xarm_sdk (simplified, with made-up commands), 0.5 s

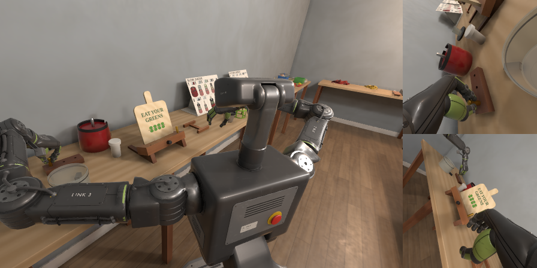R 476 -141 165, 31 15 -94, 27 93 24, 46, tips 15 16 124, 21 77 126, 4 77 125, -13 78 121, -27 80 109. L 509 590 59, 25 26 -93, -71 71 0, 5, tips 15 -36 124, 24 -53 126, 6 -57 125, -10 -40 60, -21 -39 54. Base. Camera -306 305 548, 81 -38 -45, -39 -92 8
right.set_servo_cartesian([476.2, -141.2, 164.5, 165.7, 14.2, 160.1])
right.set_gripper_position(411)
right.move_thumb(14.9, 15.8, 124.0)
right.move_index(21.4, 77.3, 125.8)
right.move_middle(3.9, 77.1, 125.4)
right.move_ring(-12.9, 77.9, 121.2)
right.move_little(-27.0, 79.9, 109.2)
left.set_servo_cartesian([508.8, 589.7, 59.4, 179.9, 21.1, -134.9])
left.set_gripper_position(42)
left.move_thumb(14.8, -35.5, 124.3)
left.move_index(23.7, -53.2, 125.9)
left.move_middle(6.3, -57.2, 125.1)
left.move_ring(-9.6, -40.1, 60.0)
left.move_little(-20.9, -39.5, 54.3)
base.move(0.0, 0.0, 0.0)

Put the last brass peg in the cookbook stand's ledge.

right.set_servo_cartesian([476.1, -141.2, 164.6, 165.7, 14.2, 160.1])
right.set_gripper_position(414)
right.move_thumb(15.1, 16.4, 124.0)
right.move_index(21.4, 77.2, 125.8)
right.move_middle(3.9, 77.3, 125.5)
right.move_ring(-12.4, 77.2, 121.3)
right.move_little(-27.0, 79.3, 109.0)
left.set_servo_cartesian([508.3, 589.7, 83.2, 179.9, 21.1, -134.9])
left.set_gripper_position(0)
left.move_thumb(15.8, -45.4, 121.3)
left.move_index(22.4, -48.3, 124.2)
left.move_middle(6.2, -52.6, 123.1)
left.move_ring(-9.5, -41.1, 57.2)
left.move_little(-21.1, -40.6, 51.9)
base.move(0.0, 0.2, 0.0)
